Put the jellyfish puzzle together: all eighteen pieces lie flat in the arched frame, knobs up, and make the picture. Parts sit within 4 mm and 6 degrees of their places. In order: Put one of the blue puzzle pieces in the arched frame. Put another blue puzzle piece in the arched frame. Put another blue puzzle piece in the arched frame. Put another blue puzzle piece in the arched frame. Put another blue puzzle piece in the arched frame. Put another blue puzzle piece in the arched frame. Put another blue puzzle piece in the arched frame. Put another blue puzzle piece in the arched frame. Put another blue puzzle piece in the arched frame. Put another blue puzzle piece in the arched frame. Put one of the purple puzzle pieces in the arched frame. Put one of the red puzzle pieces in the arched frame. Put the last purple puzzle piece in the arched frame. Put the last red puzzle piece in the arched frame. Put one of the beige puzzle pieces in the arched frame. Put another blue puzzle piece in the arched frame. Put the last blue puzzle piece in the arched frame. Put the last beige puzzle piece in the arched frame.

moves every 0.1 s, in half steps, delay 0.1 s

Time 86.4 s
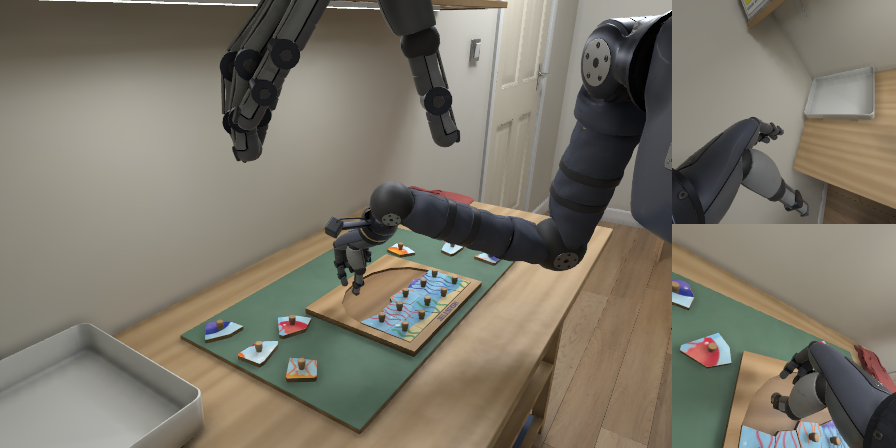C522 R501619464500600500446500584013t515527624i515567626m507543573r490541566l478539560e593592450 L503516324500600500599500511096t515512623i521394624m504394625r487393622l472396602e559494257

R387498467500484500500
R385500468499486501500
R387500467499486501500m500500501e406472484
R388500465500484503500
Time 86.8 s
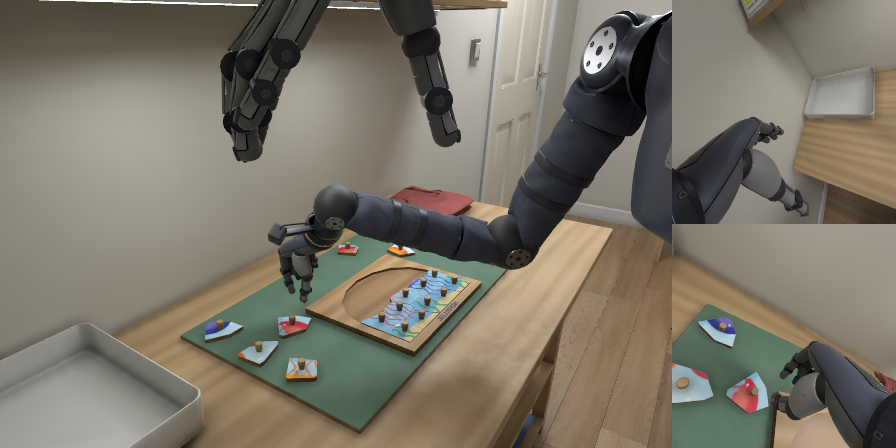C522 R476619456501600500437501578013t515527624i515567626m506543574r490540566l478539560e571588446 L503516324500600500599500511096t515512623i521394624m504394625r487393622l472396602e559494257

R390500469500486503500
R400500470499486501500
R414500473499488501500
R435510479500492503500
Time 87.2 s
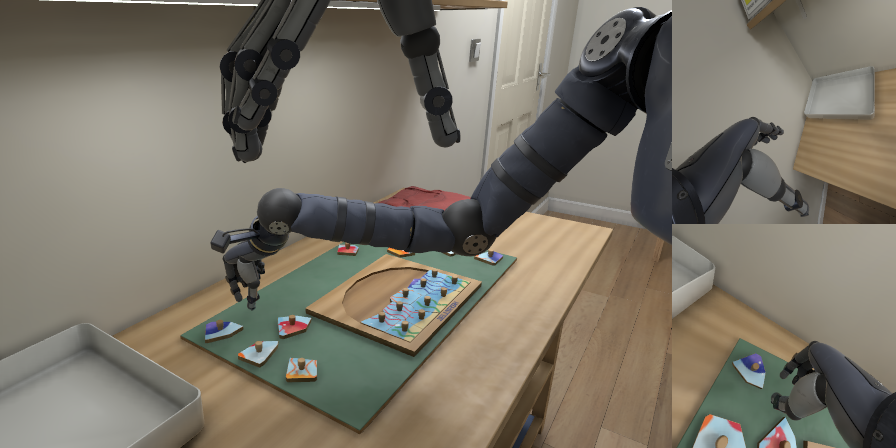C522 R454619450501600500429501571013t515527624i515567626m506543574r490540566l478539560e552578441 L503516324500600500599500511096t515512623i521394624m504394625r487393622l472396602e559494257

R454520485500494503500
R473522491
R486518495500498500500
R494512497
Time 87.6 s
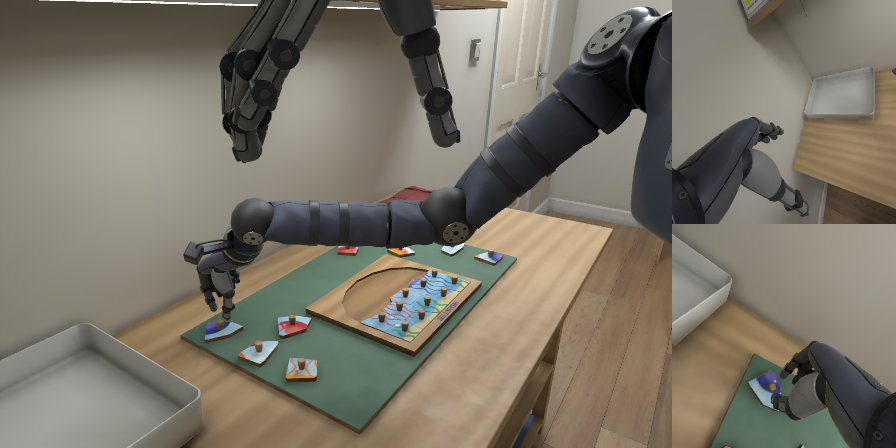C522 R447623448500600500427500569013t515527624i515567626m506543574r490540566l478539560e546574438 L503516324500600500599500511096t515512623i521394624m504394625r487393622l472396602e559494257

R500508500
hold
hold
hold
hold
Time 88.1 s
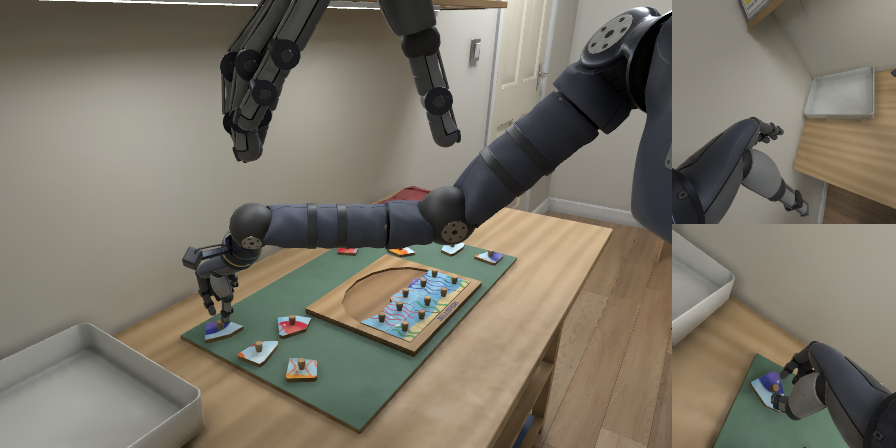C522 R447624448500600500427500569013t515527624i515567626m506543574r490540566l478539560e546574438 L503516324500600500599500511096t515512623i521394624m504394625r487393622l472396602e559494257

R500512500i500499500
R501524501t500501500
R500522500t500505499i500494499m500500498r500500499l501501499
R500516500t500503500i500496500m500501500r500500501l501500500
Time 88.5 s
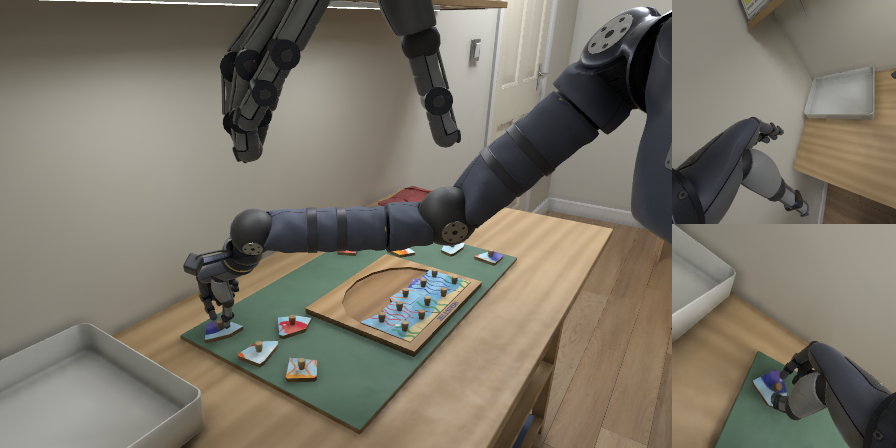C522 R447628448500600500427500568011t515529624i515565625m506543574r490540566l478539559e546574437 L503516324500600500599500511096t515512623i521394624m504394625r487393622l472396602e559494257

Rt500504500i500495500
R500504500t500503500i500496500m500500501r500500501
Rt500504500i501495500
Rt500504500i501495500
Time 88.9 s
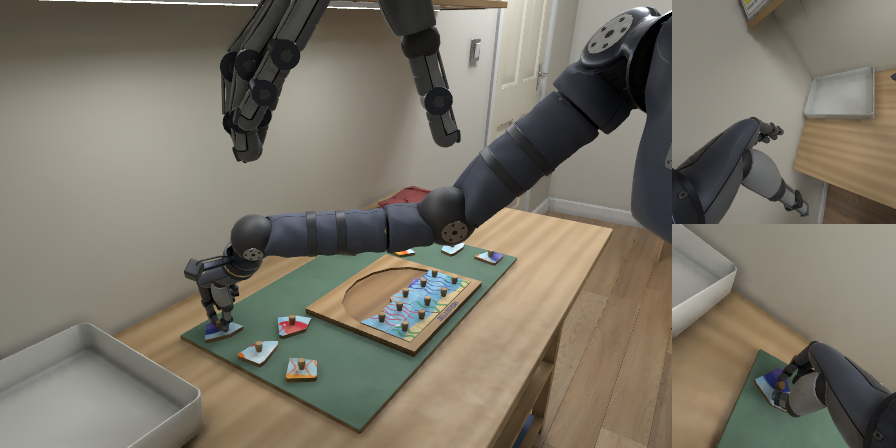C522 R447629448500600500427500569004t515533624i516559625m506544574r490540566l479539560e546574437 L503516324500600500599500511096t515512623i521394624m504394625r487393622l472396602e559494257

Rt500502500i501495500
Rt500503499i500496499m500500499r500500499
R503498500t501505498i501495497m500500497r500500497l500500498
R503488500l500500497
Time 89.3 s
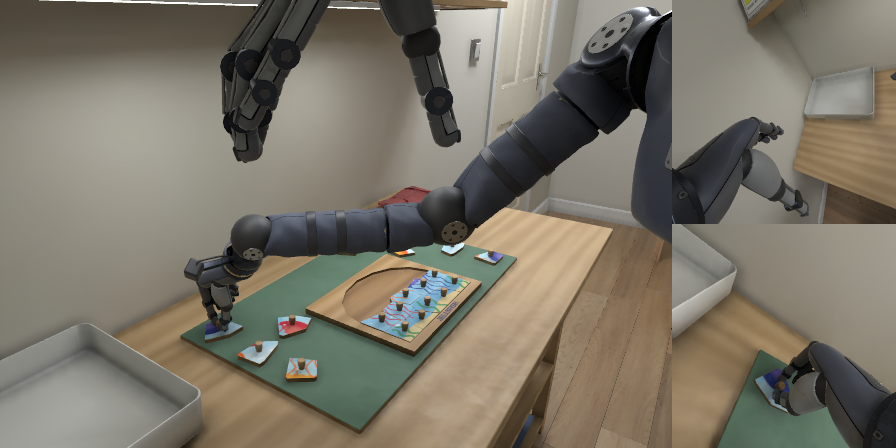C522 R447629448500600500427500569003t515533624i516557626m506544573r490540565l479539559e546574437 L503516324500600500599500511096t515512623i521394624m504394625r487393622l472396602e559494257

R501476501499498501500t501508498i501493498m500500497r500500497
R510468507500492500500m500500497r500500497l501500497
R525464514500484500500m500500497r500500497
R548466528500468500500
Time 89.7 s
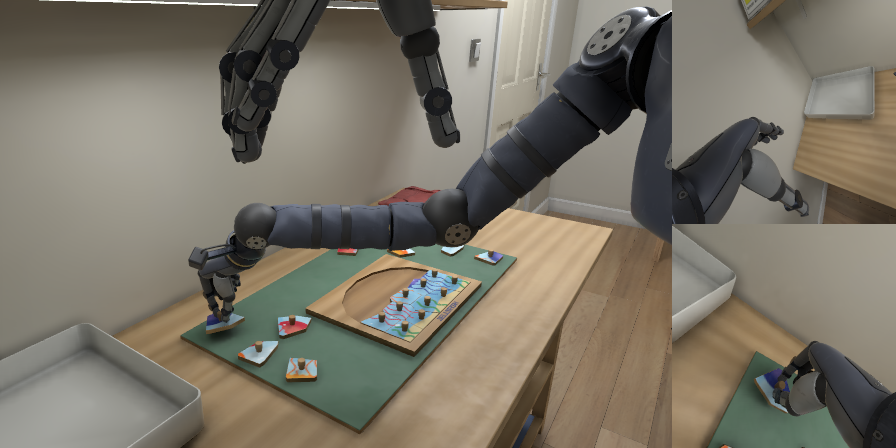C522 R449622449500600500423500564002t515534624i516558626m506544569r490540561l479539555e550576441 L503516324500600500599500511096t515512623i521394624m504394625r487393622l472396602e559494257

R570472539500452500500m500500497r500501498l500501499
R590480550499438499500e602524607
R603486556499428499500
R610492560499424499500r499501499l500501499
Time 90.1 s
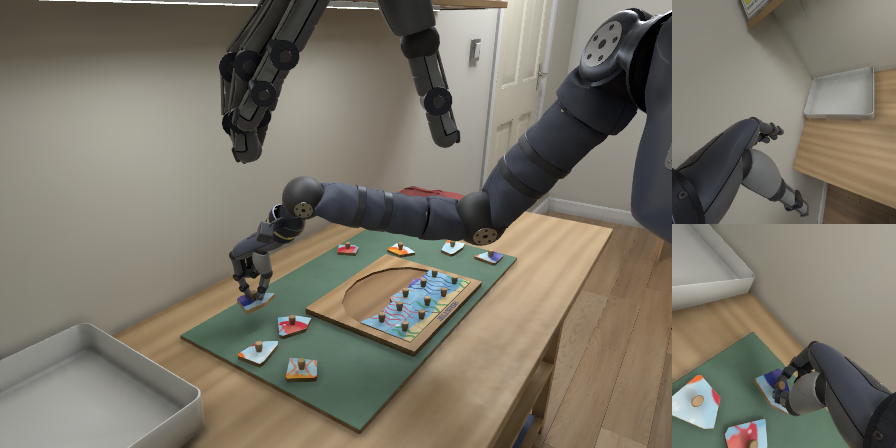C522 R468618460500600501403500525002t515534624i516557626m506544567r491541560l479540554e571582462 L503516324500600500599500511096t515512623i521394624m504394625r487393622l472396602e559494257

R610496560499424499500
R609498559499424499500
R609500559497422500500e590438591
R607500560497424500500e578440572
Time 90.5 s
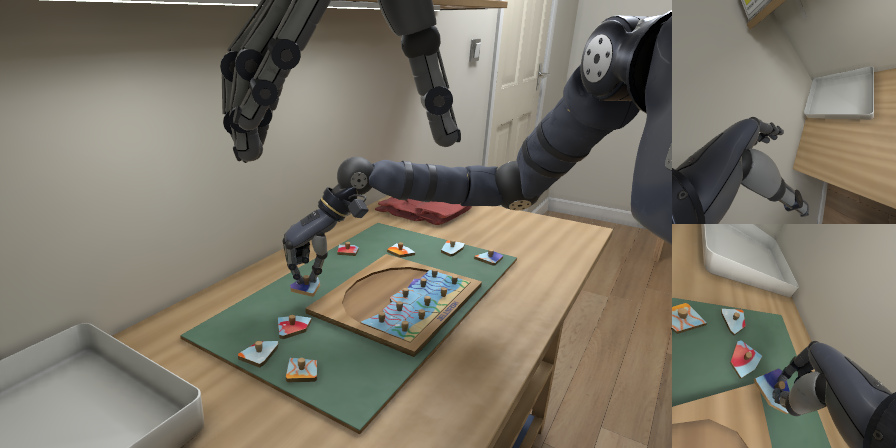C522 R492617472500600501405500468002t515534624i516557626m506544566r490541559l479541554e593571485 L503516324500600500599500511096t515512623i521394624m504394625r487393622l472396602e559494257

R606500562499424499500e562446554
R606500562499424499500e548454539
R606500562499424499500e538460527
R609500562499424499500
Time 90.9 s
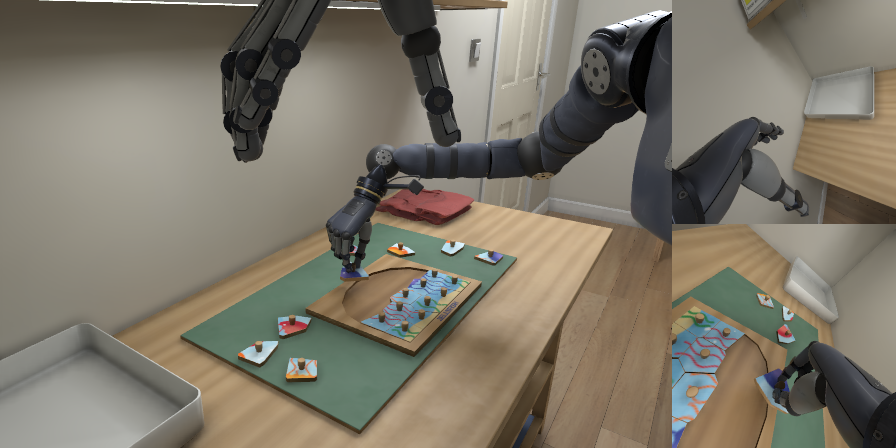C522 R515617485499600501438500422002t515534624i516557626m506544566r490541559l479541554e605561494 L503516324500600500599500511096t515512623i521394624m504394625r487393622l472396602e559494257

R607502560499426499500
R599508555499432499500
R584516547500440497500
R564522537500454497500
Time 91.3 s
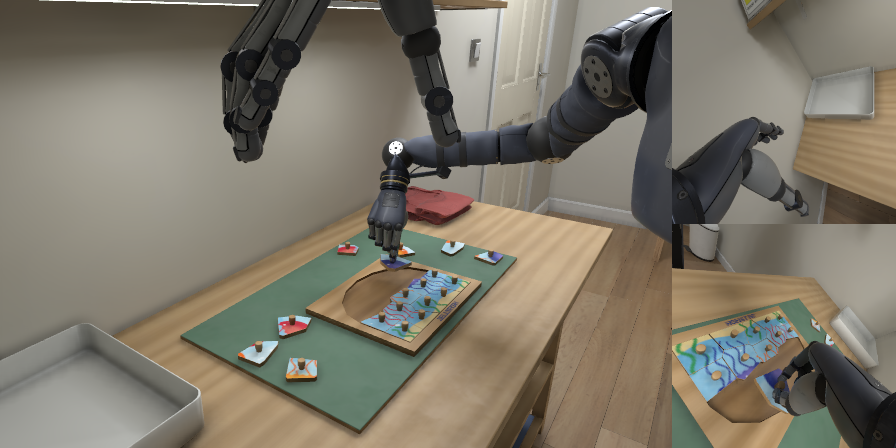C522 R536619497499600500485500401002t515534624i516557626m506544566r490541559l479541554e609555498 L503516324500600500599500511096t515512623i521394624m504394625r487393622l472396602e559494257

R546524526500468497500
R529522519500482497500
R516518509501490499500
R506512503
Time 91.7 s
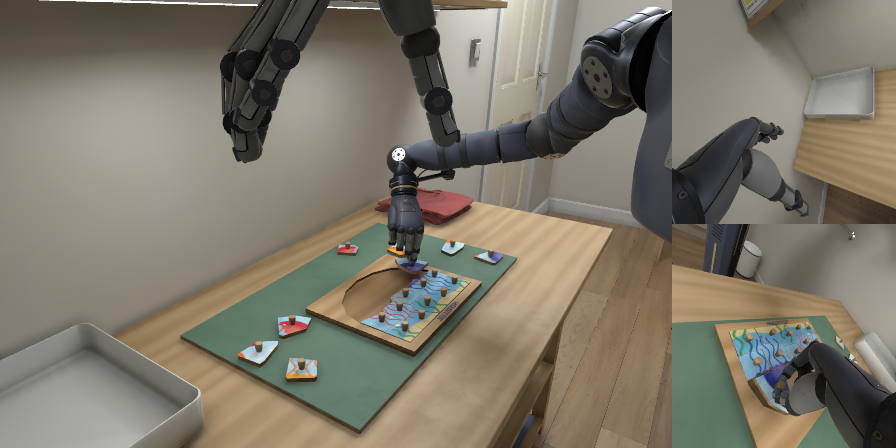C522 R543623501499600500502500400002t515534624i516557626m506544566r490541559l479541554e609554498 L503516324500600500599500511096t515512623i521394624m504394625r487393622l472396602e559494257

R501506501
hold
R500500500
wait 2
R501502499500494500500
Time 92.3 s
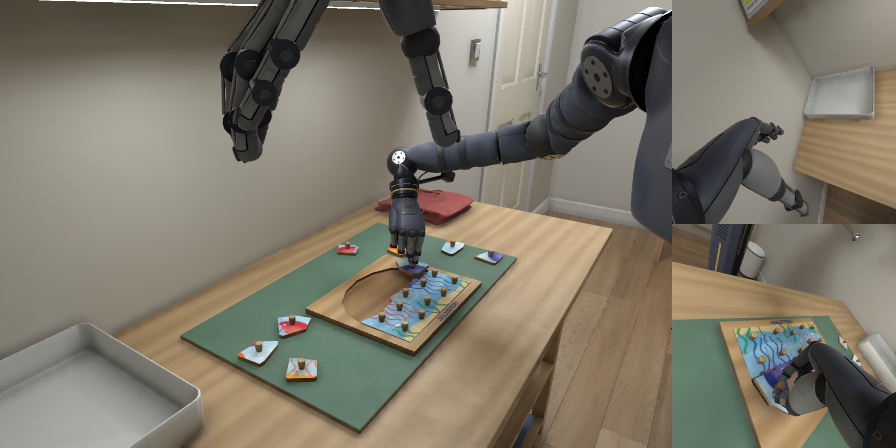C522 R543624501500600500502500400002t515534624i516557626m506544566r490541559l479541554e608555498 L503516324500600500599500511096t515512623i521394624m504394625r487393622l472396602e559494257

R500504497500490500500
R499506499
R501508499
R503506497
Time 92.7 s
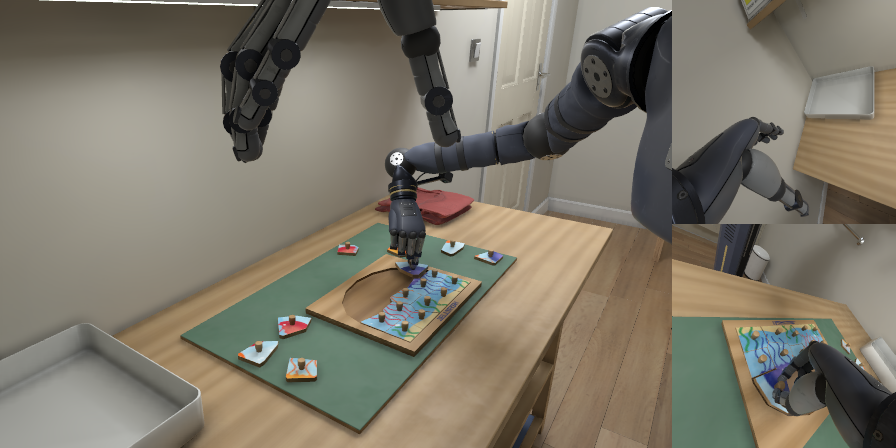C522 R543625501500600500506500400002t515534624i516557626m506544566r490541559l479541554e607555498 L503516324500600500599500511096t515512623i521394624m504394625r487393622l472396602e559494257

R503502497
R501504499
R500508500t500505499i501495498
R500508500t500502500i500498500
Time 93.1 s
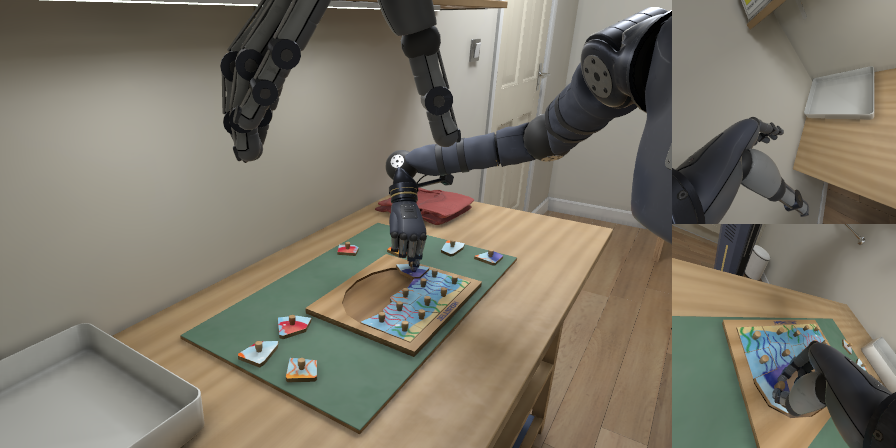C522 R544627500500600500506500400002t515534624i516557626m506544566r490541559l479541554e607556497 L503516324500600500599500511096t515512623i521394624m504394625r487393622l472396602e559494257

R501506501t500499500i500501500
R501502501t500498500i500502500
Rt500497500i499503500
Rt500496500i499504500
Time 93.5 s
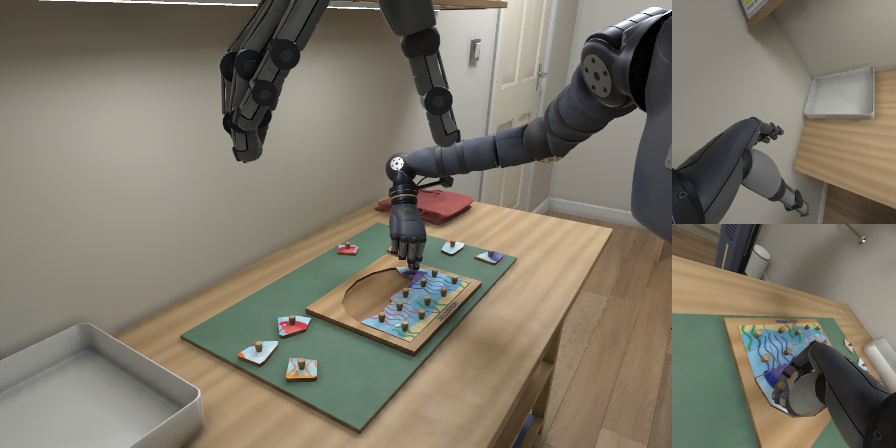C522 R544627500499600500506500400005t515532625i516559626m506544566r490541559l479541554e607556497 L503516324500600500599500511096t515512623i521394624m504394625r487393622l472396602e559494257

Rt500498500
Rt500500499i499504500
R500498500t500499500i499507500m500500501r500500501l500500501
R500488500t500498500i499508500m500500502r500499503l500499502
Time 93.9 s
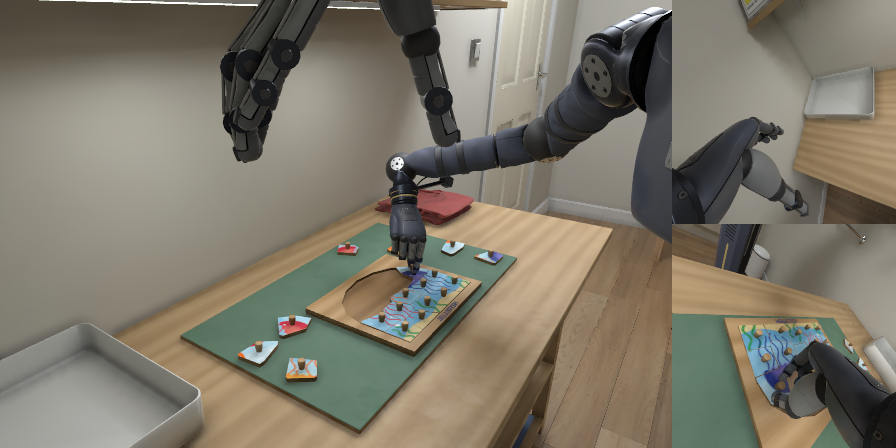C522 R544627500500600500506500400008t515530624i515562626m506544566r490541559l478541554e607556497 L503516324500600500599500511096t515512623i521394624m504394625r487393622l472396602e559494257

R499476499i500505499m500501504r500499505l501498503
R491466492500506500500i500501500m500501504l501498503
R482464484499516499500t500499500i500498500m500501503r500501503l501499503
R465474473499532499500m500500502r500500502
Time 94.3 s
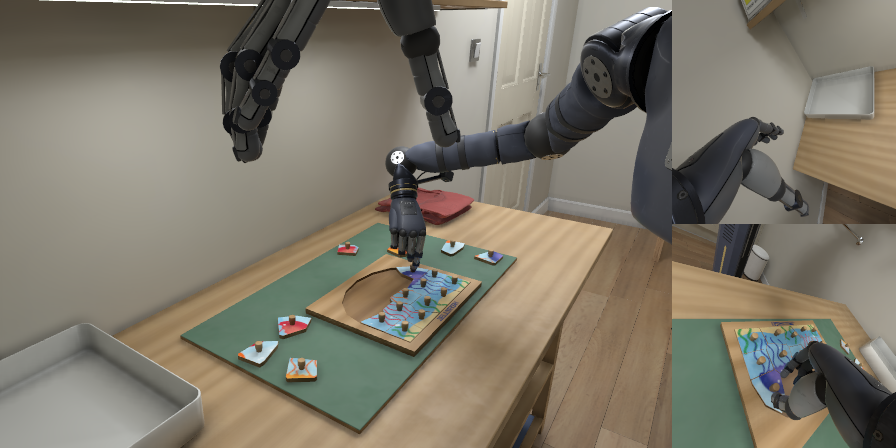C522 R542622499500600500503500400014t515528624i515568625m506544570r490540564l479539557e609554498 L503516324500600500599500511096t515512623i521394624m504394625r487393622l472396602e559494257

R449486461500548500500m500500502r500500502e508514491
R433494449500562500500l500500501e511524485
R424500441499570501500m500500502e508532480
R419500437500574503500
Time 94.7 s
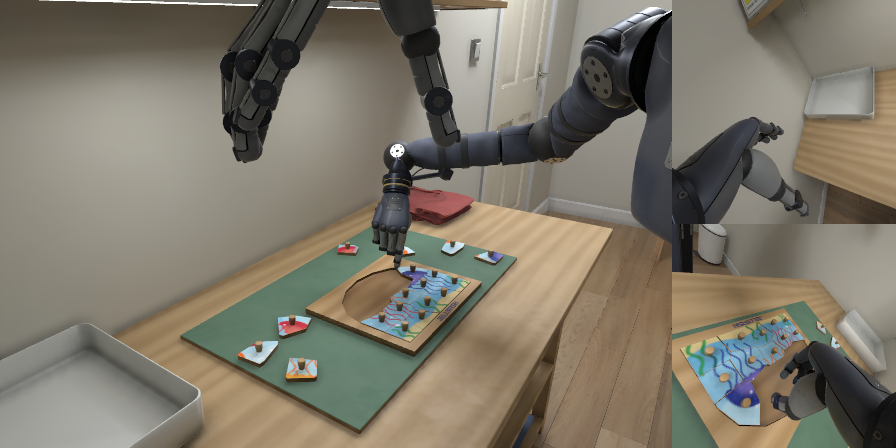C522 R530619490501600500464500407013t515527624i515566625m507544572r490540566l479539559e610559495 L503516324500600500599500511096t515512623i521394624m504394625r487393622l472396602e559495257

R418500436501576501500
R418500436501576501500m500499501
R418500436500576503500e482540470
R418500436500576503500e470554456
